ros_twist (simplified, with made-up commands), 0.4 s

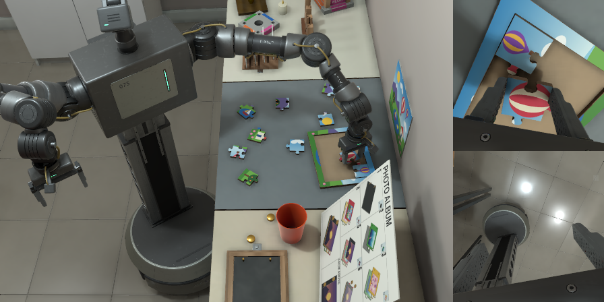R 414 -367 1358, 0 0 -100, 0 -100 0, 110. L 514 598 947, -1 0 -100, -12 -99 0, 55. Base. Camera 1416 -296 2557, -57 25 -78, 49 87 -8

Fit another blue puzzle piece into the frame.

right_twist: {linear: {x: 0.000, y: 0.000, z: 0.000}, angular: {x: 0.00, y: 0.00, z: 0.00}}
right_gripper: {position: 0.110}
left_twist: {linear: {x: 0.017, y: 0.048, z: -0.023}, angular: {x: 0.00, y: -0.01, z: -0.57}}
left_gripper: {position: 0.049}
cmd_vel: {linear: {x: 0.000, y: 0.000}, angular: {z: 0.000}}
